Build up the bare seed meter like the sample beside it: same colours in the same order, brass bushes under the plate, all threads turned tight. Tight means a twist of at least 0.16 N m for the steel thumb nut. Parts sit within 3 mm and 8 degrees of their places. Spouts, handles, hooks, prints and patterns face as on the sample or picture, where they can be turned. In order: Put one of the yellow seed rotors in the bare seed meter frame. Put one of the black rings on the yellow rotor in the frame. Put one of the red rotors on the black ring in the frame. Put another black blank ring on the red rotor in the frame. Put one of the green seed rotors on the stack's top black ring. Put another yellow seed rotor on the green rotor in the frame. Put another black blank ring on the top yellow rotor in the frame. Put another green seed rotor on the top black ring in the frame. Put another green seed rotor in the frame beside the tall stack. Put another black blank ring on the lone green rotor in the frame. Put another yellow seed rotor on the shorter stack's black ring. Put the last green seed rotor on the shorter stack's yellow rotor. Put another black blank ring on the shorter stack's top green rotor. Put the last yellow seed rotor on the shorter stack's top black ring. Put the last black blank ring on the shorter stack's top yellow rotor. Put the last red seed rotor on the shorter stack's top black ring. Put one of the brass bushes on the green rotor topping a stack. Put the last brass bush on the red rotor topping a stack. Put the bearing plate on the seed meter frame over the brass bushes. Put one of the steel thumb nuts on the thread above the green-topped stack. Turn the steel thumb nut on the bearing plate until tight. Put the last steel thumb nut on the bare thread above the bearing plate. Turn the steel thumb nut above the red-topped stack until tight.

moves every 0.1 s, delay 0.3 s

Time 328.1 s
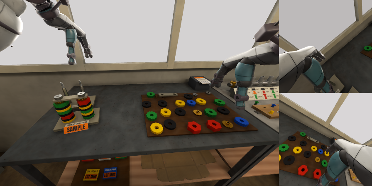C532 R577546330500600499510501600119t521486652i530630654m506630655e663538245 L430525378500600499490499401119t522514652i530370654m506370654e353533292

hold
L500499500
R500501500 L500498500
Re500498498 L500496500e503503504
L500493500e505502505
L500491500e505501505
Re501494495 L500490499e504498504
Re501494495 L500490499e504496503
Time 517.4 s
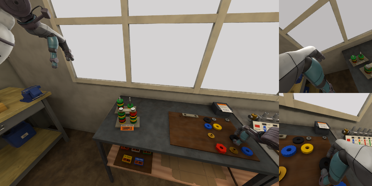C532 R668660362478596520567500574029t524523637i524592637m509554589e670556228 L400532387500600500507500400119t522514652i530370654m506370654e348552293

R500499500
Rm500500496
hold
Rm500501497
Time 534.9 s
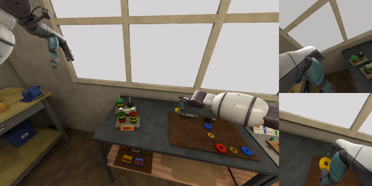C532 R580637410473596511537500593029t525524636i525592636m509556578e646559284 L400532387500600500507500400119t522514652i530370654m506370654e348552293

R444489516500497500500e468499531
R444490516500497500500e466499531
R444488517e465498529
R445488517500498500500e463497529
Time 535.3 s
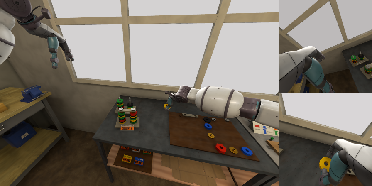C532 R554632418473596510532500595029t525524636i525592636m509556578e635558297 L400532387500600500507500400119t522514652i530370654m506370654e348552293

R445489516500497500500e461498528
R445489516501497500500e460497526
R444488517501497500500e457497525
R444490516500497500500e455498524
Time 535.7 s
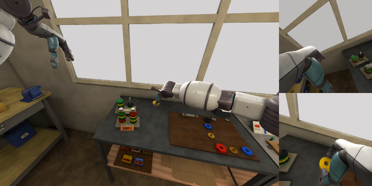C532 R532628424472596508529500596029t525524636i525592636m509556578e621557310 L400532387500600500507500400119t522514652i530370654m506370654e348551293

R444491516500497500500e453498522
R446492516501498500500e454498520
R449492516501498500500e455499517
R459497512501498500500e463501513
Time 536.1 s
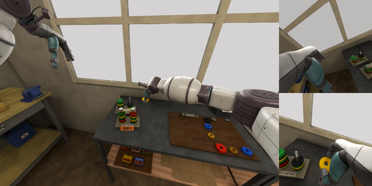C532 R510624431472596506525501597029t525524636i525592636m509556578e604556320 L400532387500600500507500400119t522514652i530370654m506370654e348552293

R472496509
R486498504
R495500501
R500500501
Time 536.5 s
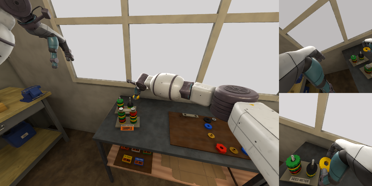C532 R491621437472596506522500598029t525524636i525592636m509556578e586556327 L400532387500600500507500400119t522514652i530370654m506370654e348552293

hold
R499500500
hold
hold
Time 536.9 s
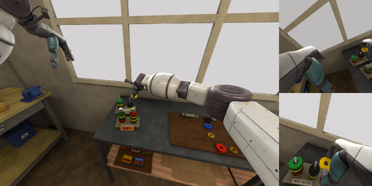C532 R488621438472596507522500598029t525524636i525592636m509556578e582556328 L400532387500600500507500400119t522514652i530370654m506370654e348552293

hold
hold
R491500502499499500500t501511497i500491497
R481501504498500501500
R474502505498500501500
